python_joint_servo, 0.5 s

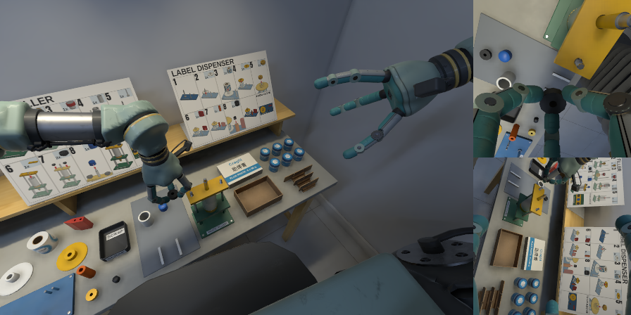R joints 27 126 -31 123 -23 57 146, 338 -329 1272, 38 71 -60, 90 -15 40, 142, tips 0 -82 147, 71 41 147, -71 41 147. L joints 101 20 -106 109 -111 89 -53, 434 44 1037, 0 0 -100, -42 -91 0, 25, tips 0 21 146, 17 -10 145, -18 -11 145. Torso joints 464. Base. Camera 100 -29 1499, 64 -23 -73, -34 -94 0
right.servo_j([0.465, 2.192, -0.546, 2.152, -0.396, 0.987, 2.546])
right.gripper.move(0.142)
right.move_thumb(0.000, -0.082, 0.147)
right.move_index(0.071, 0.041, 0.147)
right.move_middle(-0.071, 0.041, 0.147)
left.servo_j([1.754, 0.341, -1.858, 1.909, -1.939, 1.556, -0.933])
left.gripper.move(0.025)
left.move_thumb(0.000, 0.021, 0.146)
left.move_index(0.017, -0.010, 0.145)
left.move_middle(-0.018, -0.011, 0.145)
torso.move(0.464)
base.move(0.000, 0.000, 0.000)

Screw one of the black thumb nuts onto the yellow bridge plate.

right.servo_j([0.463, 2.194, -0.542, 2.155, -0.394, 0.983, 2.550])
left.servo_j([1.746, 0.217, -1.819, 1.827, -1.929, 1.586, -0.784])
left.gripper.move(0.010)
left.move_thumb(0.000, 0.014, 0.143)
left.move_index(0.010, -0.005, 0.141)
left.move_middle(-0.011, -0.005, 0.141)
